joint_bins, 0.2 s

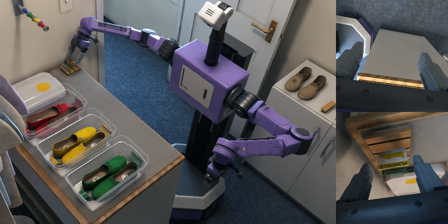R joints 134 126 69 90 -68 -93 -6, 339 -702 881, 54 0 -84, -1 100 0, 70. L joints 156 79 36 115 -36 -119 -18, 418 379 980, 0 0 -100, 100 0 0, 94. Torso joints 672. Base. Camera 1214 729 2204, -54 -43 -72, -71 70 11

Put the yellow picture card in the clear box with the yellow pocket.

134 125 115 123 122 139 123 191 128 128 128 128 128 127 128 255 127 128 128 128
